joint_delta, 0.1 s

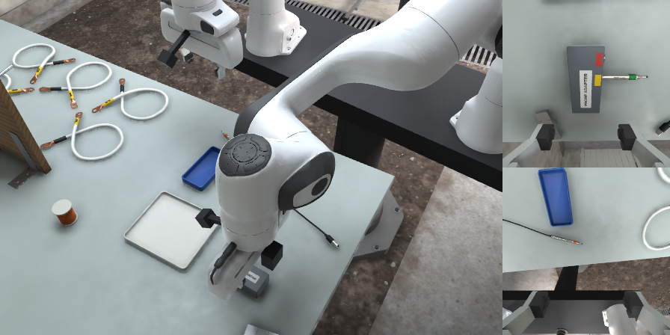R joints 17 -3 5 131 0 52 22, 529 -172 1013, 0 0 -100, 0 -100 0, 80. L joints 9 50 9 72 -8 59 -66, 787 163 882, 0 0 -100, -100 -9 0, 68. Camera 1079 427 1582, -50 -43 -75, -62 78 -4

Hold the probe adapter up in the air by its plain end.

R500501500500500500500500 L500515499500498485501500
